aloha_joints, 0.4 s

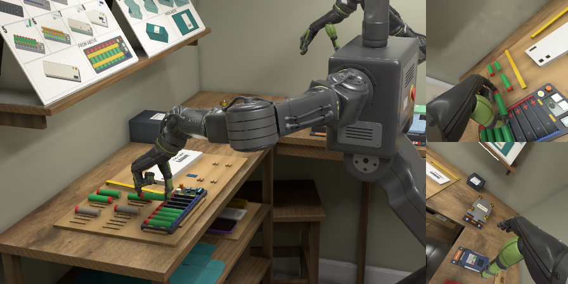R joints -39 76 91 136 98 -103 33, 267 -380 267, 0 0 -100, 100 0 0, 96, tips 15 -12 123, 21 106 124, 4 106 125, -13 107 122, -28 104 102. L joints 109 76 -122 115 59 -53 56, 467 354 56, -4 0 -100, -100 -9 4, 40, tips 15 -9 124, 15 -84 125, 7 -43 66, -9 -40 59, -21 -40 53. Torso joints 345. Base. Camera -307 1585 721, 41 -84 -35, -90 -43 -3
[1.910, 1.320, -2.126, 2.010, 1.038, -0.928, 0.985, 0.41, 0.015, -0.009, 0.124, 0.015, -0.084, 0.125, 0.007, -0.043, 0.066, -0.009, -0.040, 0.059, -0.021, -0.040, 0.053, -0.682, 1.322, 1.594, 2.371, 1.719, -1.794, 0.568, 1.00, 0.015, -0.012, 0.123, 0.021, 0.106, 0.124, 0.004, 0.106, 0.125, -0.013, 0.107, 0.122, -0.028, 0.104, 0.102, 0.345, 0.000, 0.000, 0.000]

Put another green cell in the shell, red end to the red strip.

[1.922, 1.443, -2.105, 2.174, 1.036, -1.036, 0.983, 0.26, 0.016, -0.023, 0.123, 0.016, -0.071, 0.124, 0.007, -0.044, 0.063, -0.010, -0.041, 0.057, -0.021, -0.040, 0.052, -0.682, 1.322, 1.594, 2.371, 1.718, -1.793, 0.568, 1.00, 0.015, -0.012, 0.123, 0.021, 0.106, 0.124, 0.004, 0.106, 0.125, -0.013, 0.107, 0.122, -0.028, 0.104, 0.102, 0.345, 0.000, 0.000, 0.000]
